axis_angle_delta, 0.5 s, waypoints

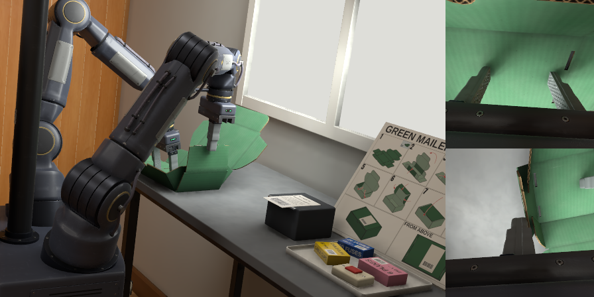R 469 46 134, 0 2 -100, 1 100 2, 0. L 441 231 16, 21 2 -98, -8 100 0, 79. Base. Camera -486 -1507 524, 52 82 -21, 85 -51 13

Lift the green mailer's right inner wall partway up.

right position: -0.2 1.5 0.4; rotation: -1.00 -0.04 -0.09 0.3
left position: -0.1 0.3 -1.0; rotation: 0.87 0.36 -0.33 0.4; gripper: 8.0
base: 0.1 0.0 0.0
